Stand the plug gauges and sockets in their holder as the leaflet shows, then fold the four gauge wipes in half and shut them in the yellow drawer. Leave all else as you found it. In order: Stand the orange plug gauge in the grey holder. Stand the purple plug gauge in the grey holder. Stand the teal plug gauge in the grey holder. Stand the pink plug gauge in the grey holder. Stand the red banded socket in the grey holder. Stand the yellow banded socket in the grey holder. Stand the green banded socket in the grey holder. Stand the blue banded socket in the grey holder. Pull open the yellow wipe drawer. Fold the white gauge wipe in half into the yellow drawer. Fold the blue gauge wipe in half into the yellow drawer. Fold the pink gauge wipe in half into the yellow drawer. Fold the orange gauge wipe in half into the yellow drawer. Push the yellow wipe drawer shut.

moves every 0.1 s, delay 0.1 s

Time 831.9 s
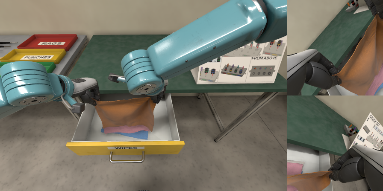C549 R510587320500600500556500583000t513546624i522551626m504546622e561507297 L456589317501600504475504403000t513456624i523450626m503453624e383564268 E500549

R500512500e500512505 L500512500
R500510503e502515506 L500510503501501500500
R500507507501500500500e502513505 L499508507
R500506509e500508503 L500507509501500500500
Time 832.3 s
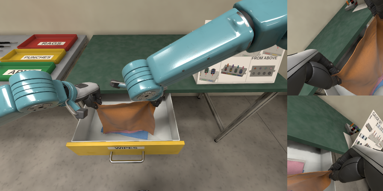C549 R510592321500600500556500583000t513546624i522551626m504546622e561512299 L456593318501600505475505403000t513456624i523450626m503453624e383566267 E500549

R500507509501500500500e500508503 L500507509
R500507509501500501500e500505502 L500506509501500500500
R500507509502500501500e500506502 L500506510502500500500e501503500
R500508511502500500500e501513504 L500509511e501502500
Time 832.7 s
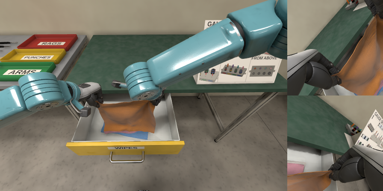C549 R510595325500600501556499583000t513546624i522551626m504546622e561515300 L456596322501600506475506403000t513456624i523450626m503453624e383567267 E500549

R500512513503500500500e503521506 L500512514502500500500
R500514515503500500500 L499514516503500500500
R499514515503500500500 L499514515503500500500
R499513514503500500500e499516503 L499514515503500500500
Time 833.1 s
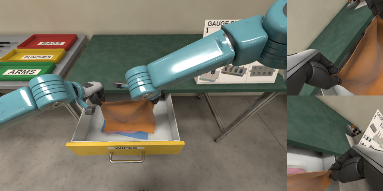C549 R510599330500600505557496582000t513546624i522551626m504546622e561521301 L455601328501600509475509404000t513456624i523450626m503453624e384569267 E500549

R499514513503500500500e501522504 L500514515503500500500
R500514513503500500500 L500514515503500500500
R500514513503500500500 L499514514503500500500
R499513512503499501500e500514501 L499513513504500500500
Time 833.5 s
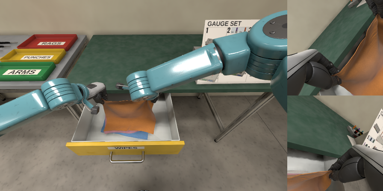C549 R510605336500600509557493582000t513546624i522551626m504546622e560528302 L455607334501599513475513404000t513456624i523450626m503453624e386572267 E500549

R499514512503499501500e502520501 L499513513
R500514513503500500500e500519501 L500513514503500500500
R499514513503500500500 L500514514503500500500
R499513512503500500500 L499514514503501500500
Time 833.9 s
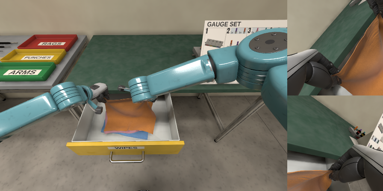C549 R510612342500599512556490582000t513546624i522551626m504546622e560536303 L455613341501598517475517405000t513456624i523450626m503453624e388575267 E500549

R499513511503500500500e498515500 L499513512503500500500
R499514505e501520499 L499513506501500500500
R499515499500500500500 L499514499
R499514496499500500500 L499514496499500500500
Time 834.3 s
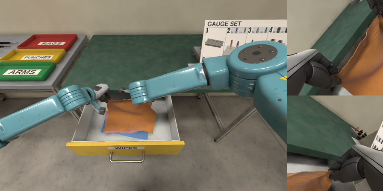C549 R509617345500599515556488582000t513546624i522551626m504546622e559543303 L455618344501598519475519405000t513456624i523450626m503453624e390577267 E500549

R499515495498500500500 L498514495498500500500
R499514492497500501500 L499513493497500500500
R499512489497500501500 L499512490497500500500
R499511488497500500500 L499511488496500500500
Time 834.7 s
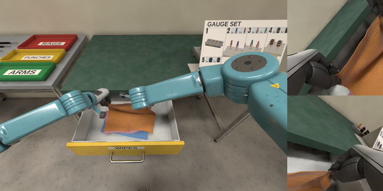C549 R509623343500599512556491582000t513546624i522551626m504546622e559547303 L454624342501599516475516404000t513456624i523450626m503453624e389579265 E500549

R499512488496500500500 L499511488496500500500
R499512488496500500500 L499511489496500500500
R499511488496500500500 L499510489497500500500
R499507492 L499506493498500500500
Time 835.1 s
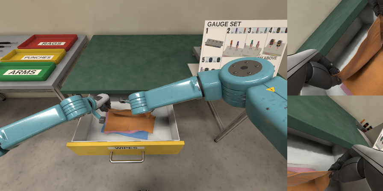C549 R508628337500600506556495582000t513546624i522551626m504546622e559550302 L454629337501599511475511404000t513456624i523450626m503453624e389580263 E500549

hold
hold
hold
L500500500
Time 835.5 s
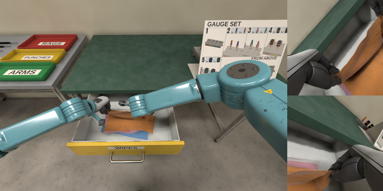C549 R508630336500600505556496582000t513546624i522551626m504546622e559550302 L454630336502599510475510404000t513456624i523450626m503453624e388580263 E500549

hold
hold
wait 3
R500504496499506500500 L500504497499501500500
R500508491499512499500e488507499 L500508494
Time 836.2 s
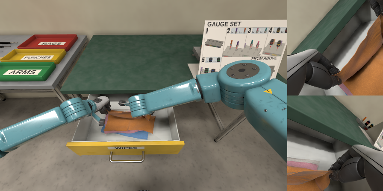C549 R508630336500600505557496582000t513546624i522551626m504546622e558551302 L454630335502600510475510404000t513456624i523450626m503453624e388580263 E500549

R499511488498515499500 L499510493498501500500
R499510489498515499500 L500509493
R500510489498515500500 L500509493499501500500
R500510489499514500500 L500510493499501500500
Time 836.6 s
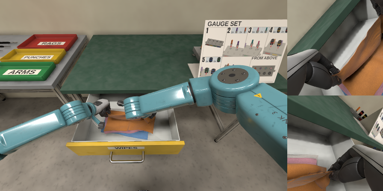C549 R508633331501600502573498568000t514546624i522551626m504546622e553555301 L454633332502600508474508404000t513456624i523450626m503453624e388581261 E500549

R499510489499515500500e494521493 L500509494498501500500
R500509490499515500500e497525491 L500509494
R500509490500515501500e498524491 L501509493499501500500
R500508490500514501500e497522491 L500509493
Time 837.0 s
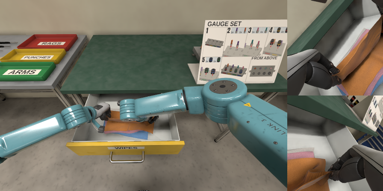C549 R508638327501600500586499551000t514546624i522551626m504546622e551565298 L454638330502600506473506404000t513456624i523450626m503453625e388582259 E500549

R500508490500515501500e496522490 L500509494499501501500
R501508491500514500500e496519490 L500508495
R501506494500509500500e497512494 L500505496
R500502498e499505498 L500502498
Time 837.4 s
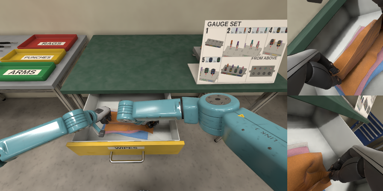C549 R508641323500600500594500533000t514546624i522551626m504546622e549572294 L454641327501600505472505404000t513456624i523450626m503453625e388582258 E500549

hold
hold
hold
hold
R500495504500493500500 L500495503
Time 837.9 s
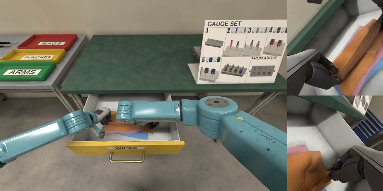C549 R508641322500600500595500532000t514546624i522551626m504546622e549572294 L454641327501600505472505404000t513456624i523450626m503453625e388582258 E500549

R500490508500487500500e509495504 L500490505501500500500
R500487510500484499500 L500488506
R500487509500484499500 L500488505501499499500e498493505
R500486510501484500500 L500488506
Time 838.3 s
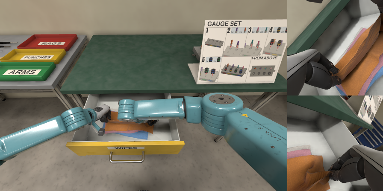C549 R508636326501600500586499551000t514546624i522551626m504546622e553569296 L454637329502600506473506404000t513456624i523450626m503453625e387581260 E500549

R500487510501484500500 L500488506
R500487510500484499500 L500488506501500500500
R500487509500484499500 L500488506
R500487509501484500500 L500488506501499500500
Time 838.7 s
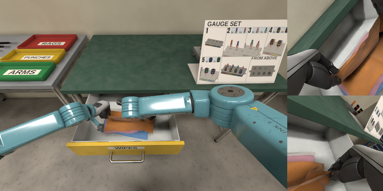C549 R508631330502600501572498569000t513546624i522551626m504546622e558564298 L454632332502600507473507404000t513456624i523450626m503453625e387579261 E500549

R500487509501484500500 L501489507502499500500
R501488509501484499500 L501490508
R500487509502484499500 L500490508502500499500
R500488509502484499500 L500489508
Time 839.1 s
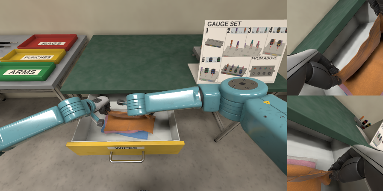C549 R508625334502600504554496584000t513546624i522551626m504546622e563559300 L454627335503600510474510404000t513456624i523450626m503453625e387578263 E500549

R500487509501484500500 L501489507502499500500
R501487509501484500500 L501489507
R501487509502484500500 L501490507501500499500
R501488509502484499500 L500489508502500499500
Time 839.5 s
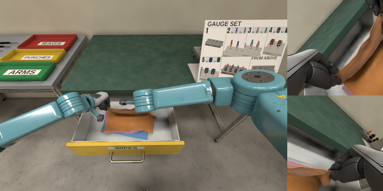C549 R508620338502600506533493594000t513546624i522551626m504546622e569554301 L454623338503599512475512404000t513456624i523450626m503453624e388577265 E500549

R501488509502485499500 L500489508
R500490509502485500500 L501491507502499500500
R501494508503485500500 L500494507502499500500
R501496508503486500500 L500495507503499499500
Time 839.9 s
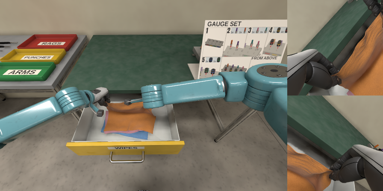C549 R508616342501599510512490599000t513546624i522551626m504546622e575550301 L454619341503599514476515404000t513456624i523450626m503453624e388576266 E500549

R501495508504486500500e513491498 L500495507
R501495508504486500500 L500495507502499499500
R501495507504486500500 L500495507502499500500
R501497504502491500500
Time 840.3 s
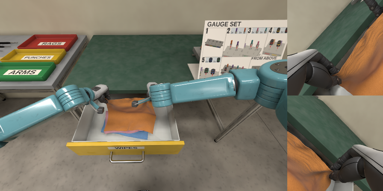C549 R509614345499599515491485598000t513546624i522551626m504546622e580548300 L454617344504598518477518404000t513456624i523450626m503453624e389576267 E500549

L501499502501500500500
hold
L500500500
hold
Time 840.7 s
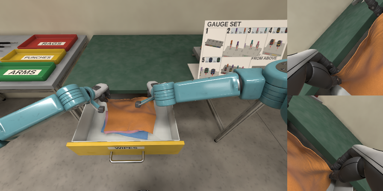C549 R509614346498599516488484598000t513546624i522551626m504546622e581547300 L455617345504598518477519404000t513456624i523450626m503453624e389577267 E500549

hold
hold
hold
R501505504503500501500 L500502502501500500500
R501509508505500501500 L500505504501499500500
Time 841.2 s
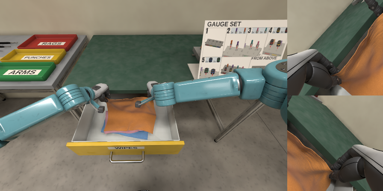C549 R509614346498598517489483598000t513546624i522551626m504546622e581548300 L455617345504598519477519405000t513456624i523450626m503453624e389577267 E500549

R502512509507500501500 L500506504502499499500
R501511508506500501500 L500506503502499499500
R501513503 L499508500500499500500
R501514498499500500500 L500510497498499501500
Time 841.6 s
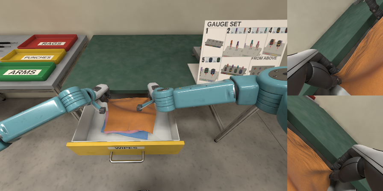C549 R509619349497597524489475596000t513546624i522551626m504546622e581553299 L455620346505598520479521404000t513456624i523450626m503453624e390578266 E500549

R501515495497500499500e498504500 L500512495498499501500
R501515494496500499500e497502501 L499512494498499501500
R500514490496500500500 L499512491498498500500
R500512486496500500500 L500511488497498500500
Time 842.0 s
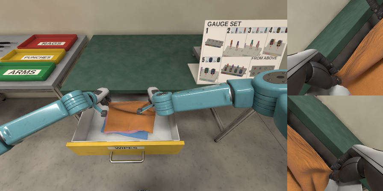C549 R510625346498598519489480597000t513546624i522551626m504546622e580554299 L454625343503598517481518403000t513456624i523450626m503453624e391580265 E500549

R500512484496501500500 L500511487
R500512484496501500500 L500511487498499501500
R500512484496501499500 L499511487497498501500
R500511484496500499500 L500511488e499501496
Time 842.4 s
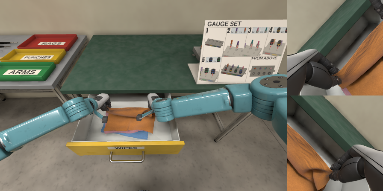C549 R510630339499599514490486599000t513546624i522551626m504546622e580558298 L454629338502599514483514402000t513456624i523450626m503453624e390582263 E500549

R500511484497500500500 L500512488498499500500
R500511485 L500512489499499500500
R500512485499501500500 L500512489499498500500
R500511485e497506499 L500512489
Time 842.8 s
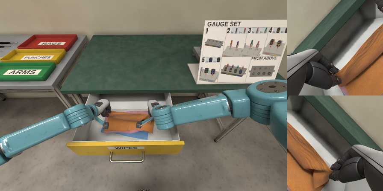C549 R510635333499599511491489599000t513546624i522551626m504546622e580561297 L454634333502599512485512402000t513456624i523450626m503453624e390583260 E500549

R500511485499501499500 L500512490500499500500
R500511485 L499512489500499500500
R499511484498500500500 L499512489500499500500
R500510486 L500511490
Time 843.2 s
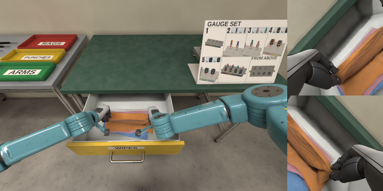C549 R510640326499600510492490599000t513546624i522551626m504546623e579564296 L454639328502599512486512402000t513456624i523450626m503453624e390585257 E500549

R500507491 L500507494500499500500
L500503498
hold
hold
hold
